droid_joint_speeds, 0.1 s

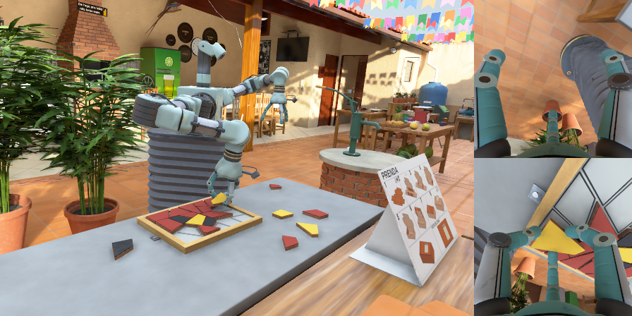R joints 78 108 -91 127 -114 101 -68, 186 -473 57, -17 16 -97, -58 -82 -3, 42, tips 0 -29 146, 26 15 146, -26 14 146. L joints 117 58 -93 119 -111 124 -56, 390 279 253, 0 0 -100, 26 -97 0, 142, tips 0 82 147, 71 -41 147, -71 -41 147. Torso joints 307. Base. Camera 287 -1550 454, -5 97 -23, 100 7 6

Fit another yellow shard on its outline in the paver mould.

[-0.03, -0.04, -0.14, -0.02, -0.01, -0.19, 0.08, 0.81, 0.000, -0.010, 0.004, 0.000, 0.010, 0.000, -0.010, 0.010, 0.000, 0.00, 0.00, 0.00, 0.00, 0.00, 0.00, 0.00, 0.00, 0.000, 0.000, 0.000, 0.000, 0.000, 0.000, 0.000, 0.000, 0.000, 0.000, 0.000, 0.000, 0.00]
